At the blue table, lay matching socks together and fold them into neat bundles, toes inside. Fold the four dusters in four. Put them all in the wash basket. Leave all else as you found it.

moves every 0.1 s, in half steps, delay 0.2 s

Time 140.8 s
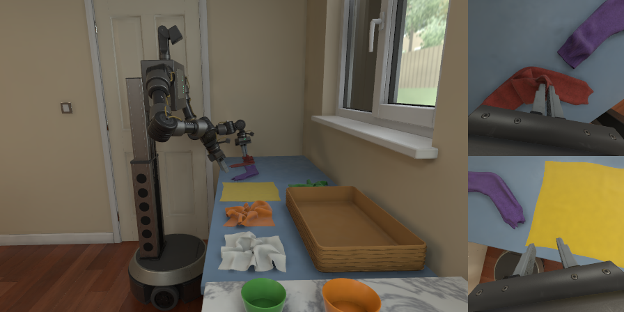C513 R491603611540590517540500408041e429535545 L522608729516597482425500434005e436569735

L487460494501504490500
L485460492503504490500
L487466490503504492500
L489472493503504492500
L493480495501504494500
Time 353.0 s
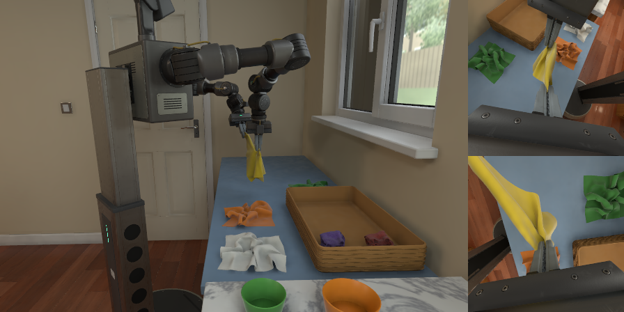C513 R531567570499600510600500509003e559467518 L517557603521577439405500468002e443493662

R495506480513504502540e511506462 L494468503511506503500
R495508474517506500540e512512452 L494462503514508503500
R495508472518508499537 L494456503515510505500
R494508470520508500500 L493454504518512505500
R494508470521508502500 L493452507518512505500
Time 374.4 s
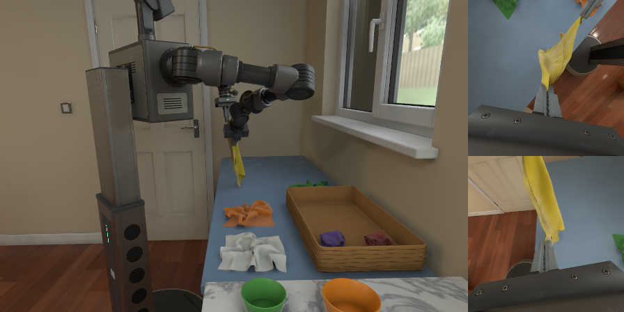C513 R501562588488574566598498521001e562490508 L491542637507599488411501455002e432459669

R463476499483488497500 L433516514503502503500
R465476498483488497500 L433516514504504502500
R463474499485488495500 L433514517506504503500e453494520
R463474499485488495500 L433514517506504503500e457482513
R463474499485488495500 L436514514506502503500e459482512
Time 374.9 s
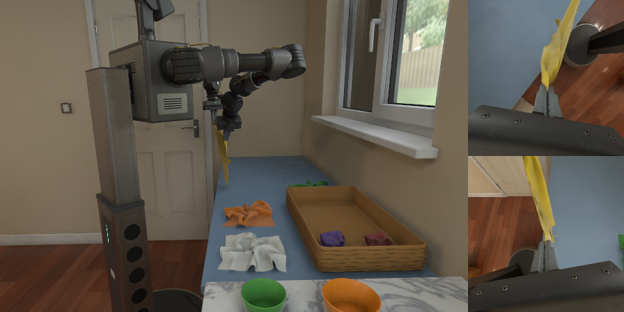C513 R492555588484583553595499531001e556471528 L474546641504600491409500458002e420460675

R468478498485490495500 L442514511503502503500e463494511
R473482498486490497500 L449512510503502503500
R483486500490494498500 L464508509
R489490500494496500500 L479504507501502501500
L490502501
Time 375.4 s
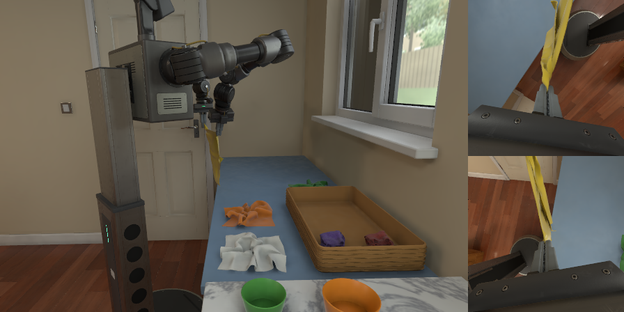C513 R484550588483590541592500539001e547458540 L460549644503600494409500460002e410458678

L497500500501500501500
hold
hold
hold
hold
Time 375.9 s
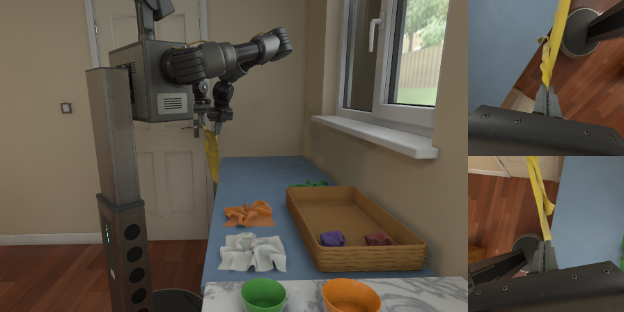C513 R483549587482590540592500540001e547457540 L458550645502600495408500460002e409458678

hold
hold
hold
hold
hold
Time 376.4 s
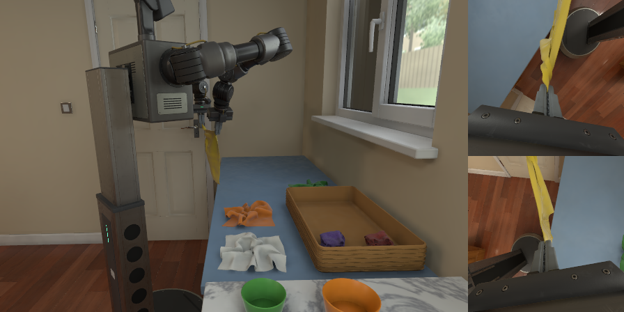C513 R483549587482590540592500540001e547457540 L458550645502600495408500460002e409458678

hold
hold
hold
hold
hold
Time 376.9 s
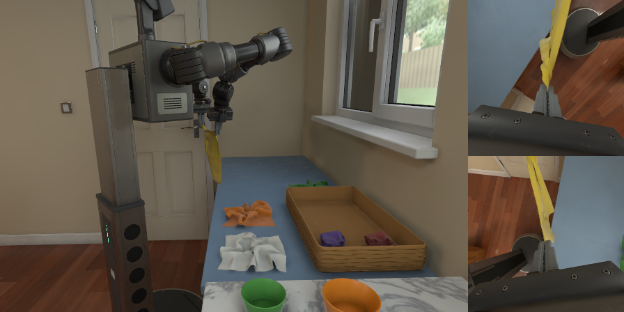C513 R483549587482590540592500540001e547457540 L458550645502600495408500460002e409458678

hold
hold
hold
hold
hold
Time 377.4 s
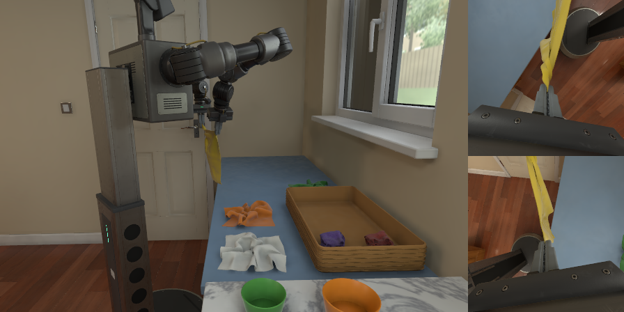C513 R483549587482590540592500540001e547457540 L458550645502600495408500460002e409458678

hold
hold
hold
hold
hold
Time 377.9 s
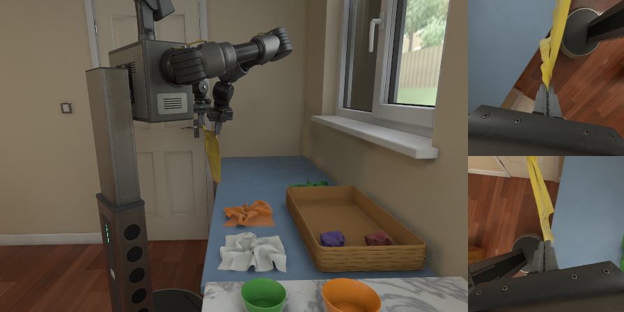C513 R483549587482590540592500540001e547457540 L458550645502600495408500460002e409458678

hold
L500500500494498497500
L500502500486496494500
L499502499479496492500
L499502499472494491500
L500502500468492489500
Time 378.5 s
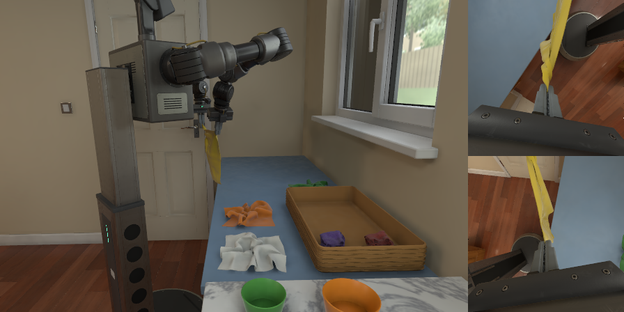C513 R483549587482590540592500540001e547457540 L458550645504599489409499458002e404461680

L500500500466492488500
L500500500465492487500
L500500500463492488500
L500500500463492488500
L500500500463490488500
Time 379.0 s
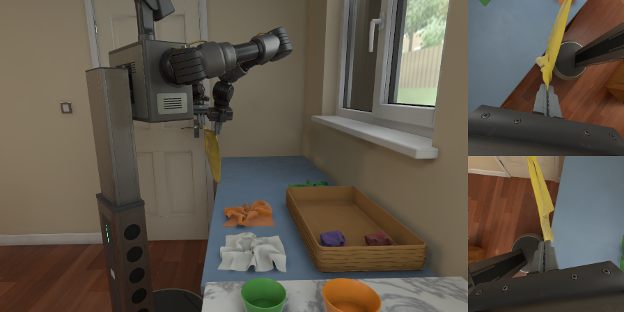C513 R483549587482590540592500540001e547457540 L458550645517589458412495453002e388470684

L500498500465488492500
L499498499468486498500
L499500499469484505500e484518501
L500500500469482511500
L500500500470482515500
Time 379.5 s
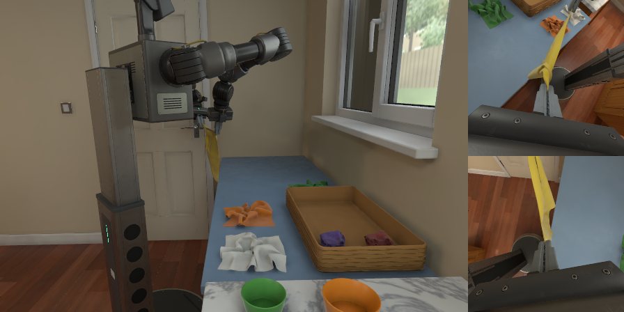C513 R483549588482590540592500540001e547457540 L458550644526573437416485447002e379478684

L500500500470482515500
L499500499469482513500
L499500499469482513500
L500498500469482513500
L501498501469482513500
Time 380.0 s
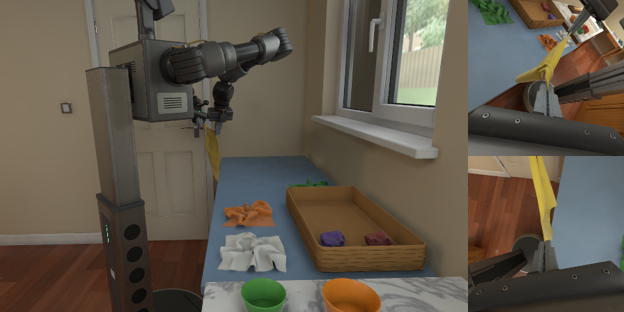C513 R483549588482590540592500540001e547458540 L458550644530555422430457443002e378484684

L501498501469482513500
L501498501470482515500
L500498500471484519500
L499500501474486522500
L499500501478486526500
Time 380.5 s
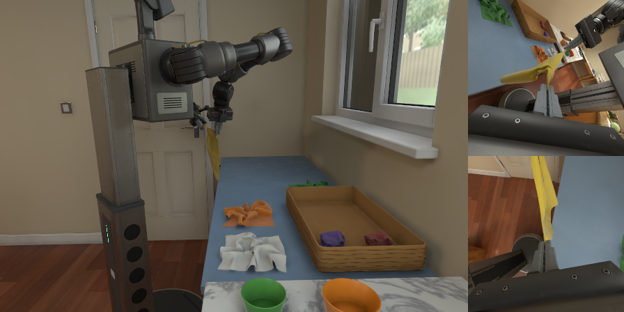C513 R483549588482590540592500540001e547458540 L459550644536539415445436447002e375491683

L500500503480486531500
L499500501481488532500
L500500500480490531500
L500500500480490531500
L499500501480488531500
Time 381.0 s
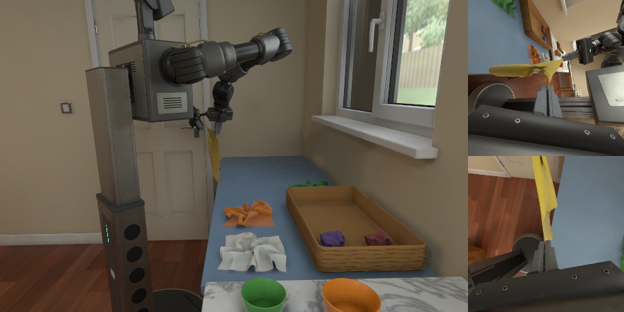C513 R483549588482590540592500540001e547458540 L458550644537531412472414458002e375495682

L500500503481488532500
L500500503481488532500
L500500500481490532500e500506500
L500500500480488531500
L501498501481488529500
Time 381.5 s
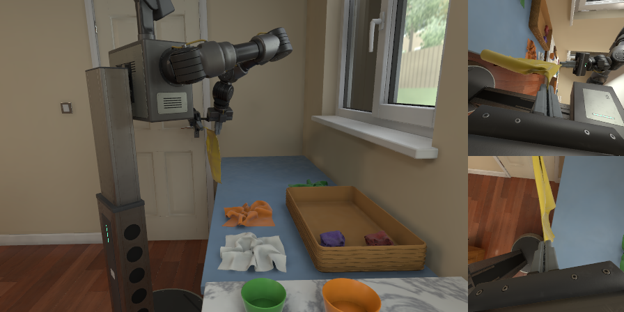C513 R483549588482590540592500540001e547458540 L458550645537526411499404472002e375499682

L499498501482490531500
L499500501482490534500
L500500500484490535500
L500500500487492535500
L500500500487492535500
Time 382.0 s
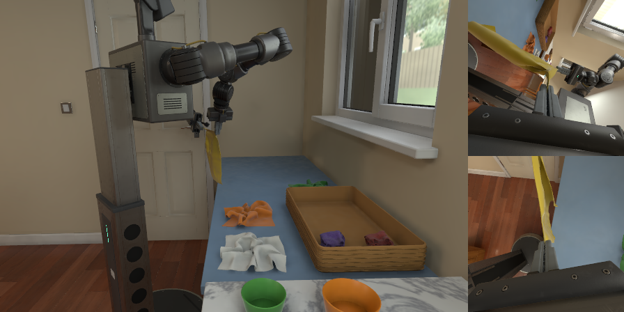C513 R483549588482590540592500540001e547458540 L458550645539521410528405490002e374502681

L500500503485492534500
L500500503485492534500
L500500500487492535500
L500500500487490535500
L500500500485490536500
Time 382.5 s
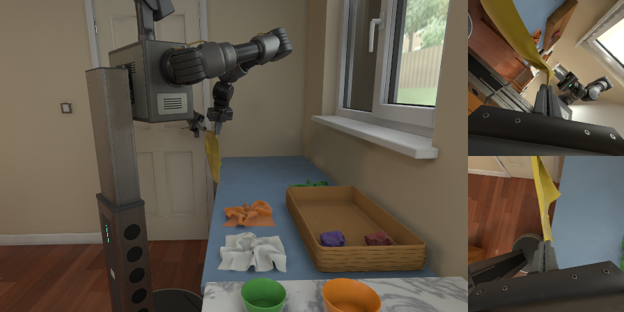C513 R483549588482590540592500540001e547458540 L458550645539521410556417505002e375504680

L499500501486492535500
L500500500488494531500
L501498501490494527500
L500500500491494520500
L499500501495496513500
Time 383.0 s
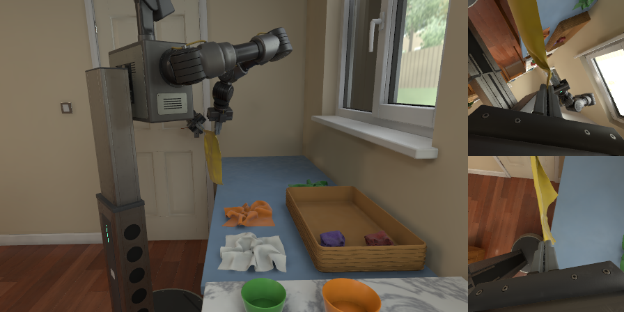C513 R483549588482590540592500540001e547458540 L458550644539521410577439519002e375505680

hold
hold
hold
hold
hold
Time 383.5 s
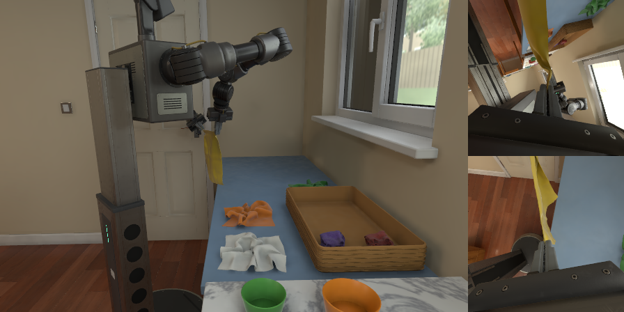C513 R483549588482590540592500540001e547458540 L458550645540521411581446523002e374506680

hold
hold
hold
hold
hold
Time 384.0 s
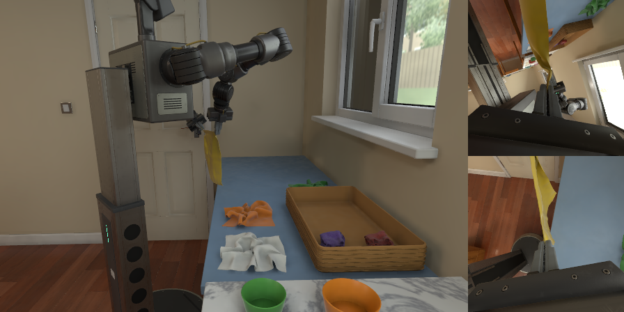C513 R483549588482590540592500540001e547458540 L458550645540521411581446523002e374506680

hold
hold
hold
hold
hold
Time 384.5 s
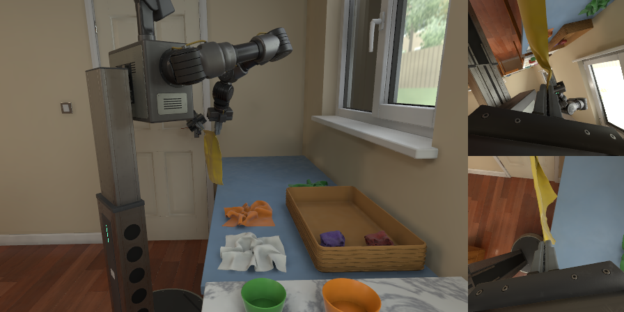C513 R483549588482590540592500540001e547458540 L458550645540521411581446523002e374506680

hold
hold
hold
hold
hold
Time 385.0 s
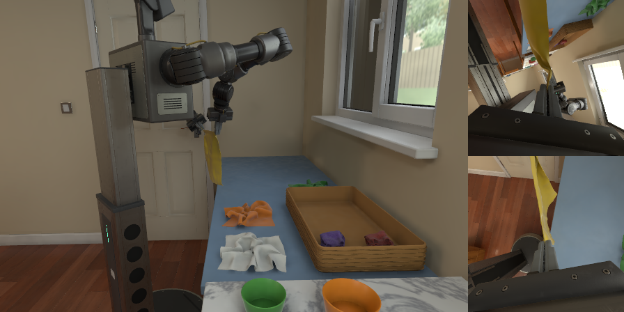C513 R483549588482590540592500540001e547458540 L458550645540521411581446523002e374506680

hold
hold
hold
hold
hold
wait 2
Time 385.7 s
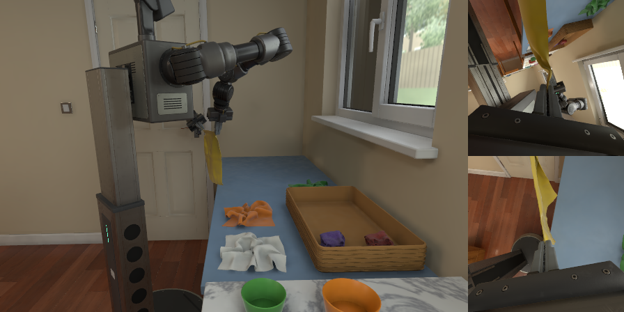C513 R483549588482590540592500540001e547458540 L458550645540521411581446523002e374506680

hold
B500500497
B500500486
B500500468
L504500499 B500500452
R507500493 B500500441
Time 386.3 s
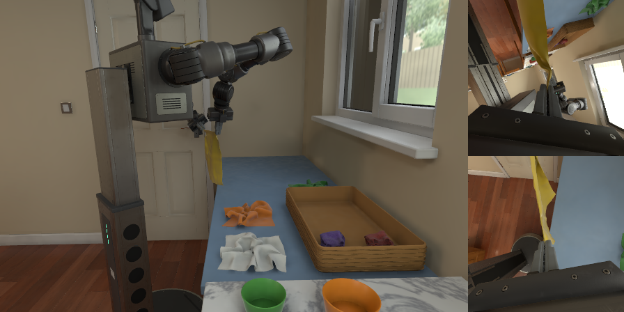C513 R485549585484590540593500536001e547458534 L463550643536521409581445519002e381506681

B500500434
B500500433
B500500437
B500500446
B500500461
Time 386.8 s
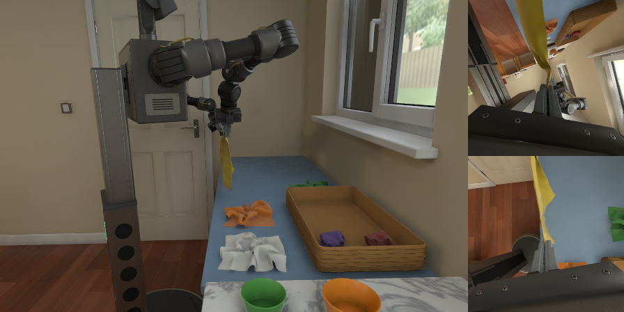C513 R497550566494590543599501513001e545458503 L489550627513521403584446500002e418506685

R497498501 B500500477
hold
L495500506
hold
hold
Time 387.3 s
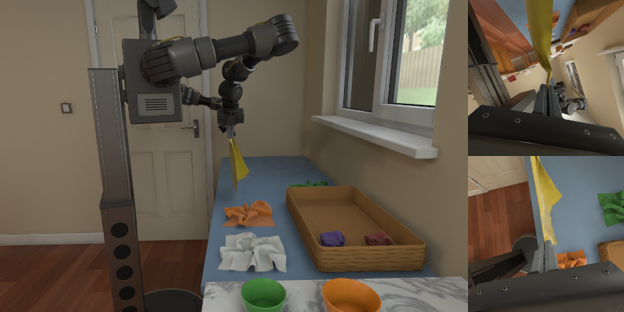C513 R500549559497590544600501505001e543458493 L497550621506521402584446493002e430506684

hold
R502500496
hold
hold
R499500502 L499500502500500500500
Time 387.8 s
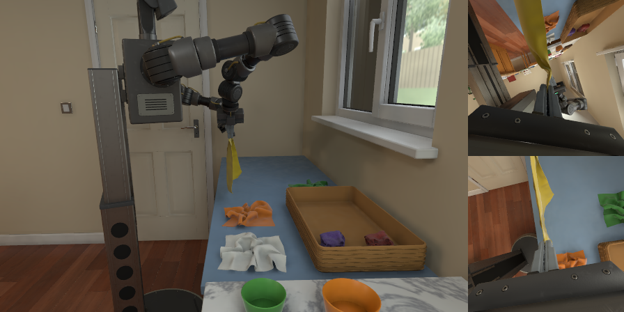C513 R500549559497590544600500506001e543458493 L496550621506521402584446493002e430506684

hold
hold
R513498495 L514498498501498498500
R529498496 L530498499504496497500e515514492
R547498499501502498500 L547498499504494495500e528522484
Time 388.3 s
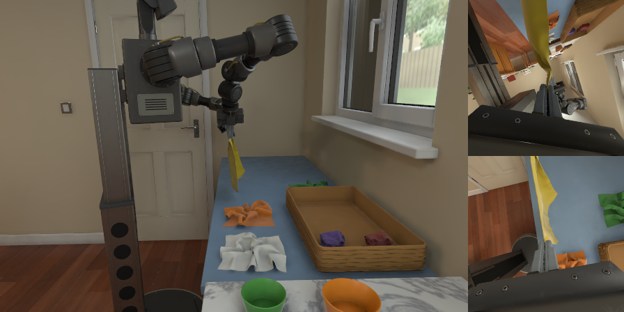C513 R500549560497590543600500506001e543458493 L497550622507521402584445494002e430506684

R558498499500502496500 L560498500505492494500e534522481
R567498499 L571498501503488493500e538520481
R572496499499502497500 L573498500503488493500e541516480
R573496500500502496500 L575498501505488494500e544512479
R572496499 L575496501506488492500e544512477
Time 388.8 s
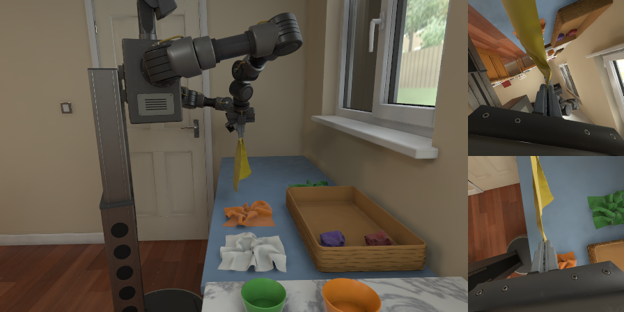C513 R515549560500590543600498504001e545459482 L513549621515523404581441499002e439512679

R572498499500502496500 L575494501504488491500
R573498500 L576496499503488493500
R573498500500502496500 L576498499505486494500e547506472
R573496500 L575498501506486492500
R573496500500502496500 L573496500504488491500
